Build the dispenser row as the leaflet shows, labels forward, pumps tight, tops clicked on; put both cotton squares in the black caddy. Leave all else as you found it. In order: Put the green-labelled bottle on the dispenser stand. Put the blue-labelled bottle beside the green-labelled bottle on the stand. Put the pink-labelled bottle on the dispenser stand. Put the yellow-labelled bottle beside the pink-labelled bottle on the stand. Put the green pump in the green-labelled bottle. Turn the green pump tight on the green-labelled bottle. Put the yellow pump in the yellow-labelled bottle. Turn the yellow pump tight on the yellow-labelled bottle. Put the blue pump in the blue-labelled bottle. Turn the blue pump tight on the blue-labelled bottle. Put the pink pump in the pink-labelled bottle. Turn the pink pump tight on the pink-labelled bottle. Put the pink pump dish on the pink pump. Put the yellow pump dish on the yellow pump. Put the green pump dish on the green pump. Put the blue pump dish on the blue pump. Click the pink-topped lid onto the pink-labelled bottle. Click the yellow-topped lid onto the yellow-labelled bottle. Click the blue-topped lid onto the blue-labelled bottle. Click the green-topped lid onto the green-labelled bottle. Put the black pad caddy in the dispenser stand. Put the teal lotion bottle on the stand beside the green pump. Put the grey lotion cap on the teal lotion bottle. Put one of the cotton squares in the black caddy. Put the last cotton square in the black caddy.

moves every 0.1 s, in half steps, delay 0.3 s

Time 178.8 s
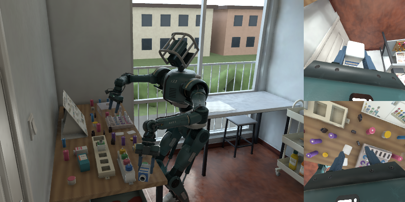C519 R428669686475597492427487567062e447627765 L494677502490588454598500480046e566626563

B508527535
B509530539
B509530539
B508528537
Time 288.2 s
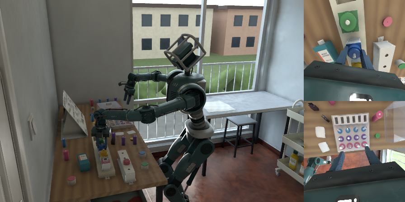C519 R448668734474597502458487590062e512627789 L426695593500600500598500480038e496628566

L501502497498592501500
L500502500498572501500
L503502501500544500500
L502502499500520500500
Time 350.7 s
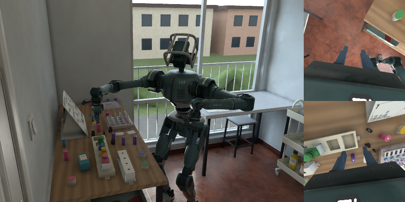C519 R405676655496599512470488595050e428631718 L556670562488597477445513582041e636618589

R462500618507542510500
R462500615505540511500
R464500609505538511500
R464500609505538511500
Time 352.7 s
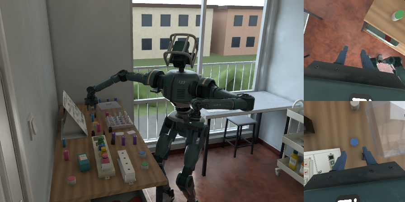C519 R367699771487591540594499535050e441620769 L556670562488597477445513582041e636618589

R500500500
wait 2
R499508503
R498518508
R497532514
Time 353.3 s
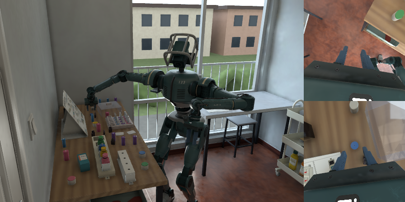C519 R366700774486591540595500533050e441621768 L556670562488597477445513582041e636618589

R495542518
R494542516498500501500
R494536516
R496526512
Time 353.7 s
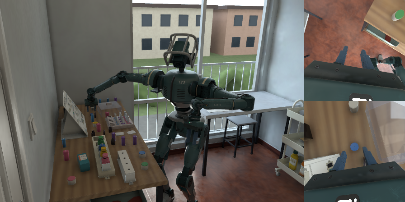C519 R366704775487591540595500533050e440623767 L556670562488597477445513582041e636618589

R498516508
R499508503
hold
R500500500
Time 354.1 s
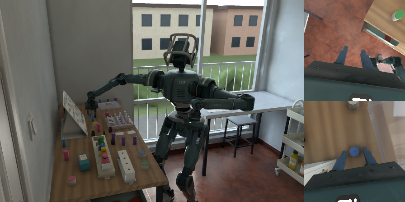C519 R364712778486591539595500532050e438627764 L556670562488597477445513582041e636618589

hold
R500498500500500500465
hold
R500500500
hold
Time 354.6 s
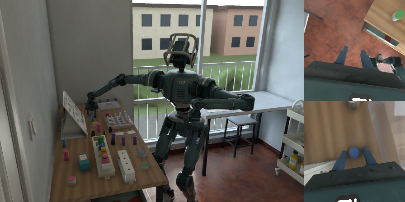C519 R364713779486591540595500533050e438628763 L556670562488597477445513582041e636618589

hold
hold
hold
hold
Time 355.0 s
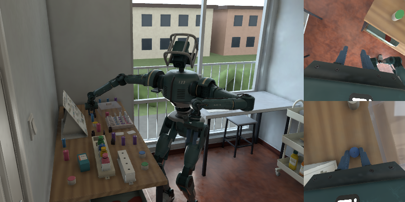C519 R364713779486591539595500533030e438628763 L556670562488597477445513582041e636618589

R500490500
R501476497
R505456485501492497500
R510442467497484492500
R520434442494472487500
R526432419494462483500
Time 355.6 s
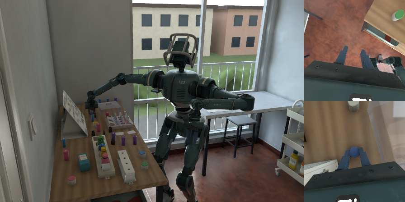C519 R365709778486591540594500533029e439626764 L556670562488597477445513582041e636618589

R530430407492454481500
R532430403491452479500
R532432403491452482500e508494512
R532432403489452483500e503502505
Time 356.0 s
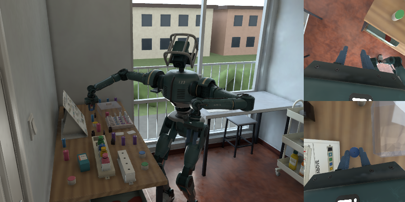C519 R369695764487593533583493555029e442619770 L556670562488597477445513582041e636618589

R532430403490450485500
R533432400490450485500
R534440397490450488500
R534452394491450489500
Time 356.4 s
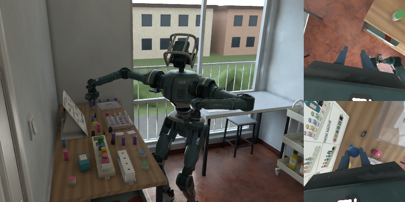C519 R376680743489597522557488581029e444616773 L556670562488597477445513582041e636618589

R538470390489450490500
R539486384487450492500
R540496381488448493500
R539500380488448496500
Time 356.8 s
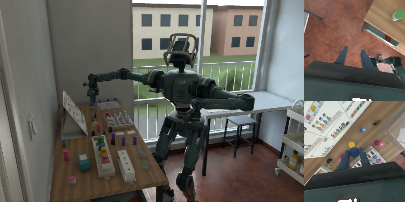C519 R384667721491599511521491597029e442618769 L556670562488596477445513582041e636618589

R539500380488450496500
R542500380487450499500e473518439
R542500380487450501500e476516437
R540500381487450501500e478518433
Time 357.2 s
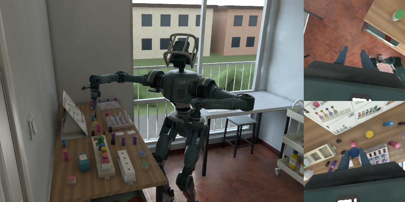C519 R392667698493600501487499599029e436623760 L556670562488597477445513582041e636618589

R540500381487448501500e480516429
R540502381486450504500
R540506378485450507500
R540512381485450507500
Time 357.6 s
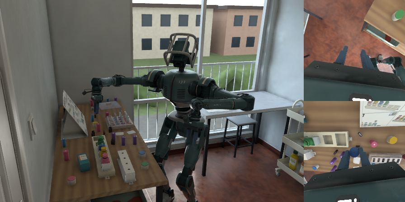C519 R402667669496599488446508584029e430627746 L556670562488597477445513582041e636617589

R540518381485450510500
R538522382483450511500
R539524384484452513500
R539524384484452513500
